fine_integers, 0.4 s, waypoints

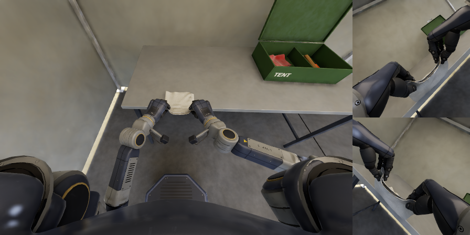R 457 -79 112, 60 23 -76, 71 28 64, 0, tips 15 38 125, 21 51 126, 4 50 126, -13 47 121, -28 49 109. L 458 45 112, 58 -27 -77, -69 33 -64, 0, tips 15 -39 125, 21 -52 126, 4 -50 126, -13 -47 122, -28 -49 109. Base. Head 0 57. Camera 102 -1 583, 54 0 -84, 0 -100 0
45682,-7853,11157,14901,21686,7893,0,1516,3775,12546,2127,5093,12582,435,4999,12616,-1256,4732,12110,-2782,4911,10936,45830,4456,11188,-14174,22373,-8094,0,1456,-3859,12510,2122,-5192,12605,351,-4962,12610,-1253,-4728,12196,-2778,-4925,10915,0,0,0,0,9958

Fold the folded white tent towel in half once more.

45236,-7838,11546,14911,21696,7878,0,1695,6092,11672,1975,3810,12092,479,4266,12222,-1256,4726,12110,-2767,4937,10931,45417,4507,11539,-14156,22388,-8089,0,1757,-6012,11698,1965,-3737,11986,494,-4315,12266,-1251,-4800,12192,-2770,-4922,10915,5,-5,0,30,9943
